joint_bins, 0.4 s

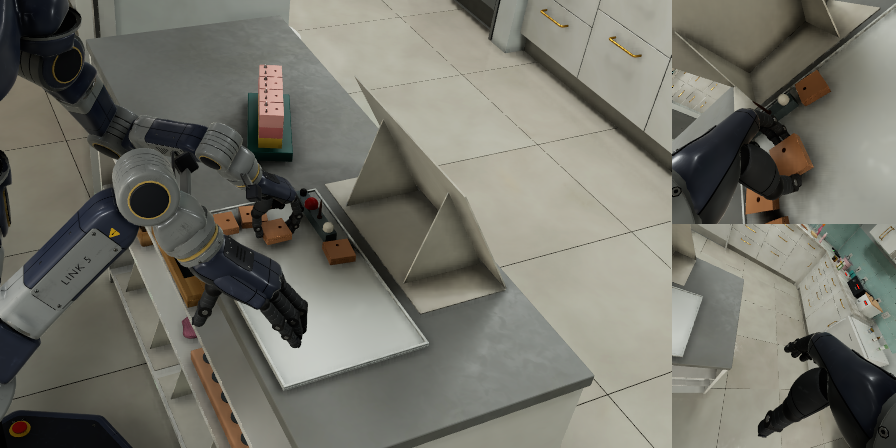R joints 71 90 -47 96 79 -98 20, 468 -364 361, 0 0 -100, 100 0 0, 96, tips 15 -12 123, 21 106 124, 4 106 125, -13 107 122, -28 104 102. L joints 57 34 -82 106 4 -88 58, 488 221 32, 0 0 -100, -90 -44 0, 46, tips 15 -15 124, 24 -76 125, 6 -76 125, -10 -40 61, -21 -39 55. Torso joints 612. Base. Camera 505 -1142 1151, 6 78 -63, 100 0 9

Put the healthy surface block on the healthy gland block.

128 128 128 128 128 128 128 255 128 128 128 128 128 128 128 128 128 128 128 128 128 128 128 163 149 143 146 170 129 84 85 127 140 131 128 122 129 128 122 130 128 127 126 128 127 126 128 128 128 128
